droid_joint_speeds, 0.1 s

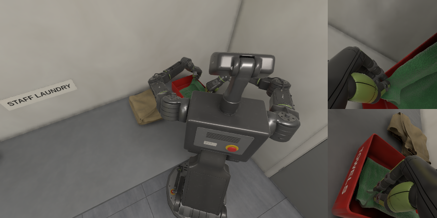R joints 78 16 -93 70 118 -64 -80, 474 32 114, 7 7 -100, -53 85 3, 0, tips 15 39 125, 22 52 126, 3 50 126, -13 47 122, -27 48 109. L joints 66 32 -66 68 76 -54 -24, 632 158 116, 8 6 -99, -64 77 -1, 0, tips 18 -46 122, 17 -60 127, 3 -51 124, -13 -48 122, -27 -50 109. Torso joints 465. Base. Camera -408 115 973, 61 19 -77, 25 -97 -4

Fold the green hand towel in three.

[-0.04, -0.13, -0.01, -0.35, 0.01, -0.24, -0.28, 1.00, 0.000, 0.000, 0.000, 0.000, 0.000, 0.000, 0.000, 0.000, 0.000, 0.000, 0.000, 0.000, 0.000, 0.000, 0.000, -0.01, -0.19, -0.04, -0.30, 0.03, 0.10, -0.13, 1.00, 0.000, 0.000, 0.000, 0.000, 0.000, 0.000, 0.000, 0.000, 0.000, 0.000, 0.000, 0.000, 0.000, 0.000, 0.000, 0.002, 0.000, 0.000, 0.00]
